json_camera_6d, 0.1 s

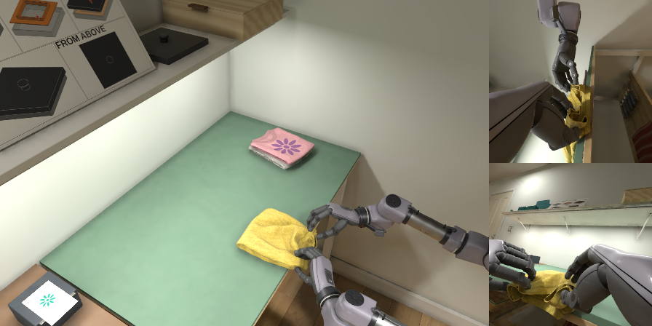R 218 212 1196, -77 63 11, -63 -75 -20, 22, tips 15 30 123, 22 66 125, 5 67 125, -12 63 122, -32 64 109. L 164 296 1133, -64 -4 77, -40 87 -29, 23, tips 15 -31 123, 22 -67 124, 5 -71 124, -13 -67 122, -33 -68 109. Base. Camera 938, 1 -79 -61
{"right": {"position": [0.218, 0.212, 1.196], "rotation": [0.044, 0.225, -0.973, -0.634, -0.747, -0.201], "gripper": 0.022, "thumb": [0.015, 0.030, 0.123], "index": [0.022, 0.066, 0.125], "middle": [0.005, 0.067, 0.125], "ring": [-0.012, 0.063, 0.122], "little": [-0.032, 0.064, 0.109]}, "left": {"position": [0.164, 0.296, 1.133], "rotation": [0.656, 0.489, 0.576, -0.399, 0.871, -0.285], "gripper": 0.023, "thumb": [0.015, -0.031, 0.123], "index": [0.022, -0.067, 0.124], "middle": [0.005, -0.071, 0.124], "ring": [-0.013, -0.067, 0.122], "little": [-0.033, -0.068, 0.109]}, "base": [0.000, 0.000, 0.000]}

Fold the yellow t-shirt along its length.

{"right": {"position": [0.218, 0.212, 1.196], "rotation": [0.044, 0.225, -0.973, -0.634, -0.747, -0.201], "gripper": 0.025, "thumb": [0.015, 0.027, 0.124], "index": [0.022, 0.067, 0.125], "middle": [0.005, 0.067, 0.124], "ring": [-0.012, 0.067, 0.122], "little": [-0.033, 0.068, 0.109]}, "left": {"position": [0.164, 0.296, 1.134], "rotation": [0.656, 0.488, 0.576, -0.399, 0.872, -0.285], "gripper": 0.013, "thumb": [0.016, -0.039, 0.121], "index": [0.022, -0.062, 0.123], "middle": [0.005, -0.067, 0.124], "ring": [-0.013, -0.065, 0.122], "little": [-0.032, -0.066, 0.109]}, "base": [0.000, 0.000, 0.000]}
